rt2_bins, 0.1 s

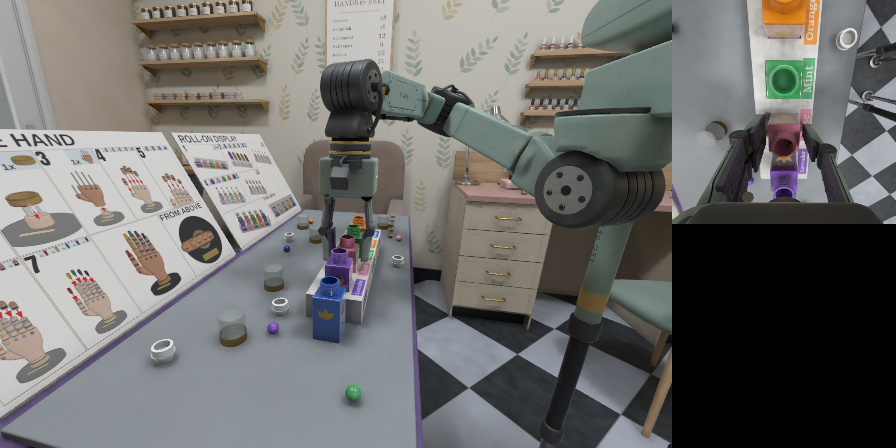R 580 46 84, 0 0 -100, -100 -1 0, 47. Base. Camera 497 505 263, 21 -94 -28, -97 -22 1

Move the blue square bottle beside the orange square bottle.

0 128 128 132 128 128 128 144 128 128 128
